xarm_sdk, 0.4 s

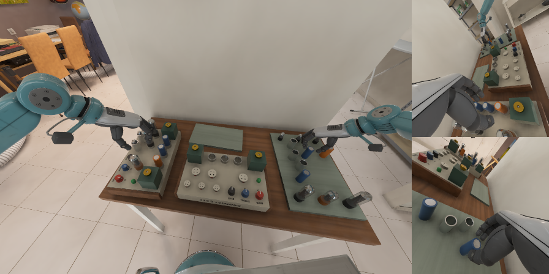R 473 -504 83, 0 0 -100, 65 76 0, 34, tips 15 23 124, 21 72 125, 4 71 125. L 460 175 215, 1 1 -100, -43 90 0, 45, tips 15 -17 124, 21 -77 125, 4 -77 125. Base. Head -6 47. Camera 145 -9 550, 68 -7 -73, -11 -99 0
right.set_servo_cartesian([472.6, -503.5, 83.0, -180.0, 0.3, 139.8])
right.set_gripper_position(301)
right.move_thumb(15.0, 22.6, 124.3)
right.move_index(21.1, 71.8, 125.0)
right.move_middle(4.3, 71.4, 125.4)
left.set_servo_cartesian([459.9, 174.7, 214.6, 179.9, 0.4, -154.4])
left.set_gripper_position(394)
left.move_thumb(15.4, -17.1, 124.2)
left.move_index(21.1, -76.6, 125.4)
left.move_middle(3.9, -76.6, 125.1)
base.move(0.0, 0.0, 0.0)
head.move(-6.2, 46.5)

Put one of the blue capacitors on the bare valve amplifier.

right.set_servo_cartesian([472.6, -503.2, 69.5, -179.8, 0.0, 139.8])
right.set_gripper_position(191)
right.move_thumb(15.1, 29.2, 124.3)
right.move_index(21.1, 65.7, 125.0)
right.move_middle(4.3, 63.6, 125.4)
left.set_servo_cartesian([459.9, 174.8, 214.8, 179.9, 0.4, -154.4])
left.set_gripper_position(396)
left.move_thumb(15.5, -16.9, 124.2)
